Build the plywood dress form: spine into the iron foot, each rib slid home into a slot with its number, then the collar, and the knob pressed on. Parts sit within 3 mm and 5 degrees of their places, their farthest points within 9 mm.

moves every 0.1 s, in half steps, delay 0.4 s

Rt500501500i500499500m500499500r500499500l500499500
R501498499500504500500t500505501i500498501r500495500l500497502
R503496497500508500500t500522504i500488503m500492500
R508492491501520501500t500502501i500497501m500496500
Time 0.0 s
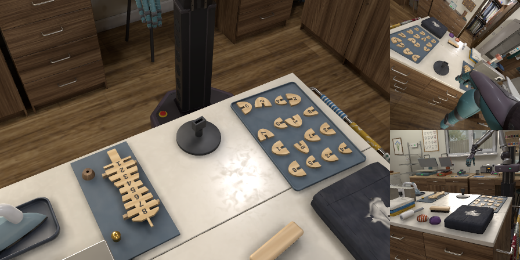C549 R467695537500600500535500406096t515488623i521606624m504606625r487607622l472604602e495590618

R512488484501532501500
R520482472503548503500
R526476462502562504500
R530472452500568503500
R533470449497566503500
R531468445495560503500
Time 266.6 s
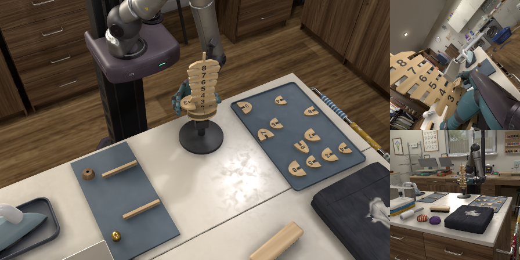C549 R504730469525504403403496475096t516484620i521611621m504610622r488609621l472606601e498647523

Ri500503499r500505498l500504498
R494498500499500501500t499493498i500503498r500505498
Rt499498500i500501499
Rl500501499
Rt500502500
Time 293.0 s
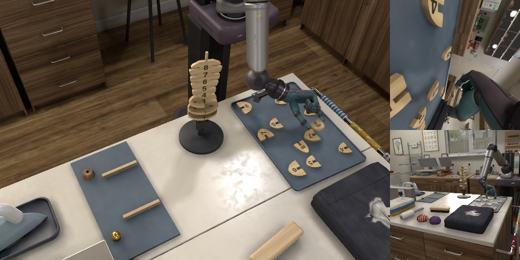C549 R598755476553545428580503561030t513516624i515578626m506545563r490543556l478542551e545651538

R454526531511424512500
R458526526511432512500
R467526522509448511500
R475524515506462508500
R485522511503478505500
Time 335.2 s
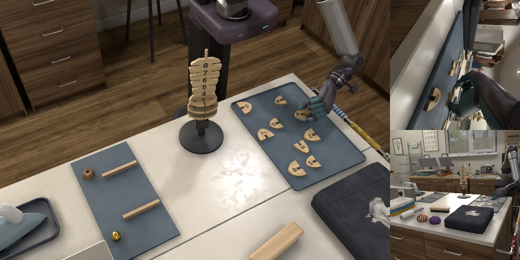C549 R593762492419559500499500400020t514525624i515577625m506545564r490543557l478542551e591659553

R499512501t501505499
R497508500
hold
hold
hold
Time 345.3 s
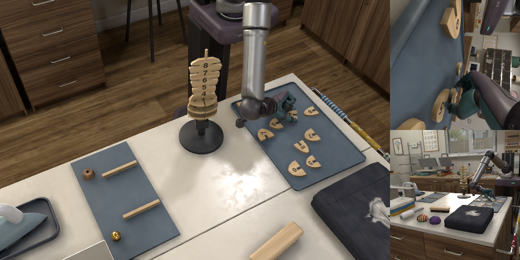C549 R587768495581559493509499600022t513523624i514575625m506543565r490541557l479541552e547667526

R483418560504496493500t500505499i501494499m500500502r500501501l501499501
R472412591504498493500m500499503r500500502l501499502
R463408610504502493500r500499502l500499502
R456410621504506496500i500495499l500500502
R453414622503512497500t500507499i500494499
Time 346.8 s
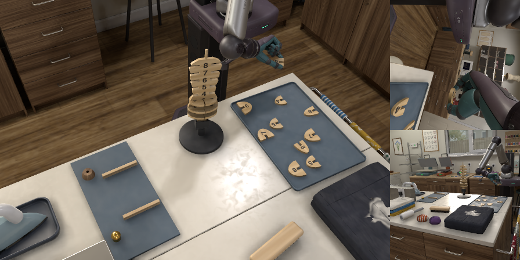C549 R574736529582556486518498598023t514521624i515574625m506545564r490543557l478542552e541634558

B500499500
B500495500
R499500501 B499488500
B498480500
B497471500
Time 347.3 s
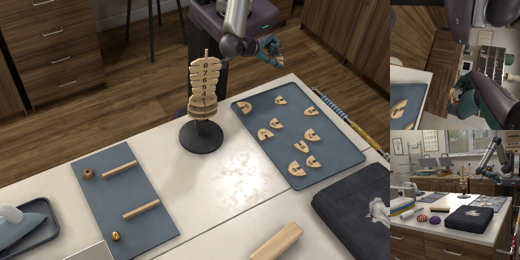C549 R574736530582556487518497598023t514521624i515575626m506544566r490542559l479541553e541634559

B496463499
B495455499
B494448499
B494443500
B494438500
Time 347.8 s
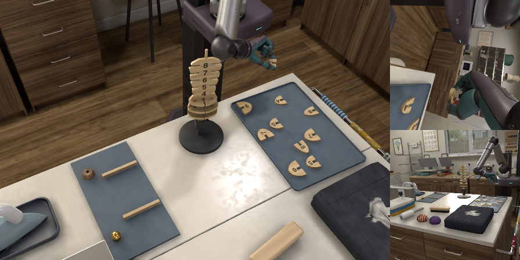C549 R568736527581556487518497598023t514521624i515575626m506544566r490542559l479541553e534634556

B494434500
B493430499
B492428499
B492427499
B493427500
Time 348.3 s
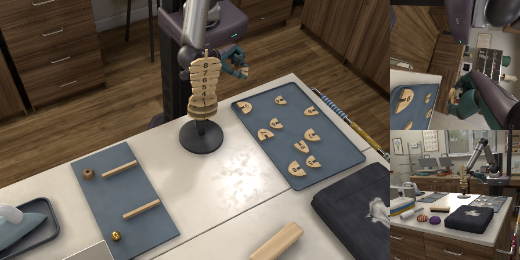C549 R542736515582556486518497598023t514521624i515575626m506544566r490542559l479541553e509634544

B493428499
B493429499
B493432499
B493437500
B494442500
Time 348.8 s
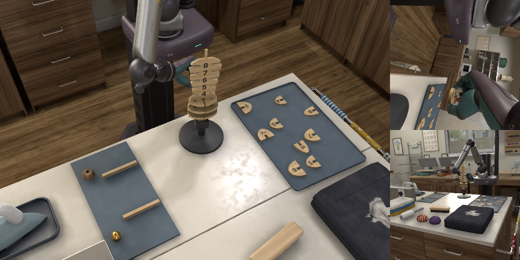C549 R508736499582556486519497598023t514521624i515575626m506544566r490542559l479541553e474634529

B495447500
B495454499
B496461499
B497469500
B498477500
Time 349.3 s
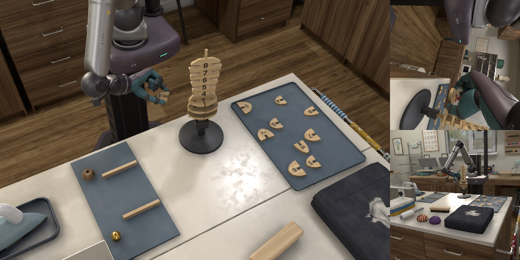C549 R476736485582556486519497598023t514521624i515575626m506544566r490542559l479541553e443634514

B498486500
hold
hold
hold
hold
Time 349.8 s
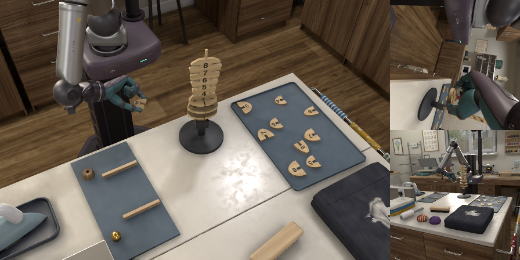C549 R457736476582556486519497598023t514521624i515575626m506544566r490542559l479541553e425634506

hold
R506494500499502501500
R518488498497502503500
R541476491496500507500t501505500i500494499m500500501r500500501
R559464483495492509500
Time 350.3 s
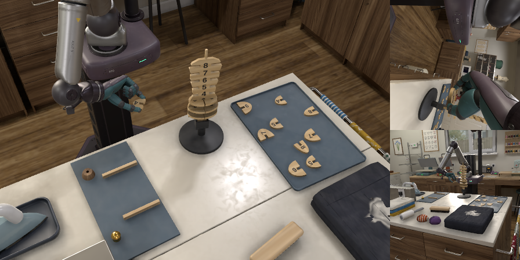C549 R457736476581556486519497598023t514521624i515575626m506544566r490542559l479541553e424634506

R579446469495476509500
R591434458496458504500
R597430455499446499500
R598434459503440494500
R596448474505446494500t500507498i501494499
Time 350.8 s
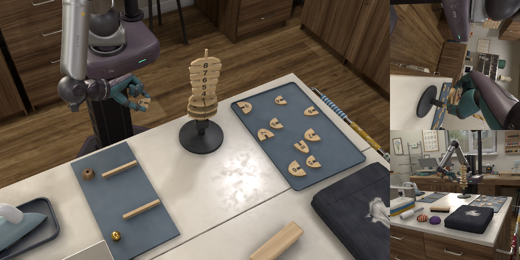C549 R463732474580559486518500598023t514521625i514574625m506544566r490542559l479541554e426632509

R591462488505458494500t500506499
R574476499504472496500t500507499i501493499
R554486506t501506499i501494499
R531494504
R516498503
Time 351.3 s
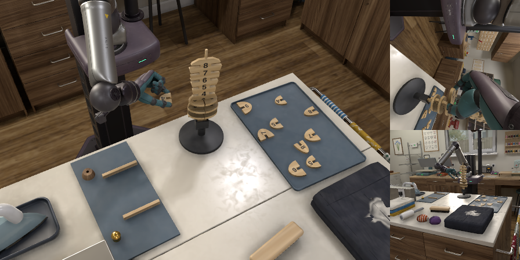C549 R481721468580558514484499599023t514521624i515574625m506544567r490542560l479541554e433636504

Rt500506499
hold
hold
hold
R502498504
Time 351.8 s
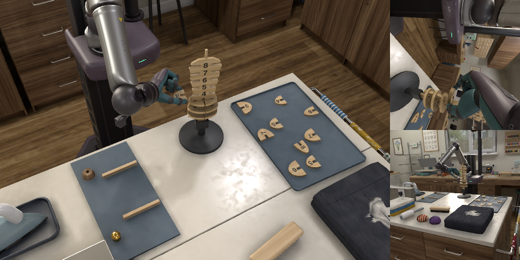C549 R490719468579557522475498597023t514521624i515574625m506544567r490542560l479541554e437638500

R510498507499502499500
R516498509
R520500510497502500500
R522500509
R520500507
R519498506
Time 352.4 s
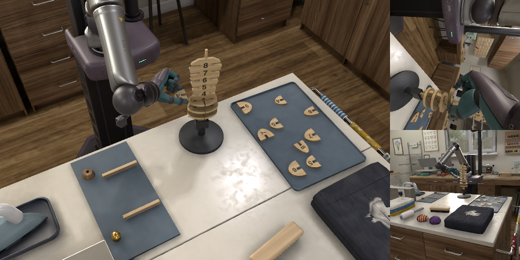C549 R491719468580557521475498597023t514521624i515574625m506544567r490542560l479541554e437638501

R516498506
hold
hold
hold
hold
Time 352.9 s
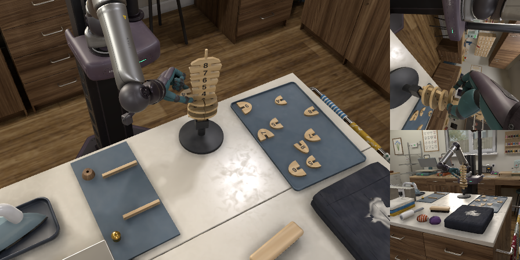C549 R495719469580557520476499597023t514521624i515574625m506544567r490542560l479541554e439638502

hold
hold
hold
R500500503499500501500
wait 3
R500498503
R503498503
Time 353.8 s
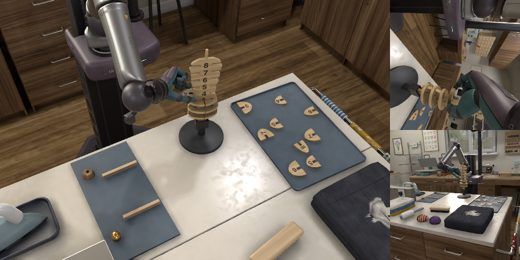C549 R496719470580557520476500597023t514521624i515574625m506544567r490542560l479541554e439638502

hold
hold
hold
Rt500508499i501493499r500500499
R500500503t500509498i501492499m500500499l500500499
Rt500510498i501490499m500501498r500501498
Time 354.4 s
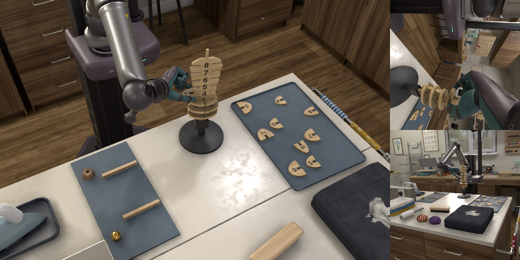C549 R497719470579558520476500597023t514521624i515574625m506544567r490542560l479541554e439638502

Rt500511498m500500497r500501498l500501498
Rt501512498i501488498m500501498
Rm500500498r499501498
hold
R500500503500500497500
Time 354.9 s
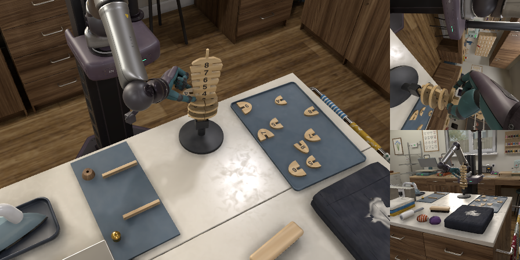C549 R497719470579558520476500597023t514521624i516574625m506545565r490542558l478541553e439638502

R499502501502500489500
R499504501503500481500
R499504501505500483500
R499502501t500509499i500491499
Rt500503500i500497500
Rt500499500i500501500
Rt500497500i500503500
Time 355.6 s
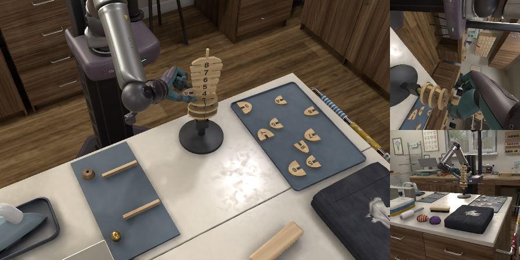C549 R497719470581555520476500597023t514522624i516574625m506545563r489543556l478542551e439638501

Rt500495500i500505500
Rt501491500i501507500m500499505r500498503l501498502
Rt501493500i500504500m500498507r500499503l500499503
Rt501496500m500498507r500498507l501498506
Rm500500506r500500504
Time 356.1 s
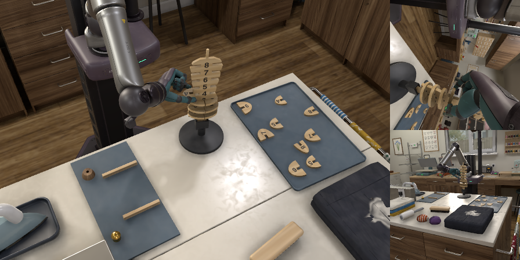C549 R497719470584550521476500597026t514520624i515576626m506545563r489543556l478542551e438639500

Rm500501504r500500504l500500503
R496498502t500495500i500506500m500501503r500500502l500500502
R487498499t500483500i500517500r500500502
R474496496t500477498i500520499
R456494492i500516498r500499501l501500501
